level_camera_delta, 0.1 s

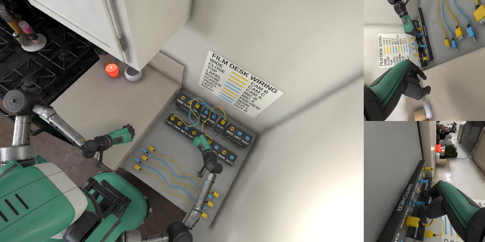R 193 967 276, 35 68 64, -82 -10 56, 0, tips 15 37 123, 16 58 125, 7 46 62, -10 43 56, -22 42 51. L -197 893 286, 1 67 74, -100 -1 2, 10, tips 15 -30 124, 15 -65 125, 7 -44 74, -10 -40 66, -21 -39 59. Base. Camera 1028, 8 93 36, 100 -8 0

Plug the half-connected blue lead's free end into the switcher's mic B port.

R502505500500500500499t503521491i504478490m500500500r500499500l501499500 L501500500500500500501t500500500i500500500m500500500r500500499l500500500 B500500500
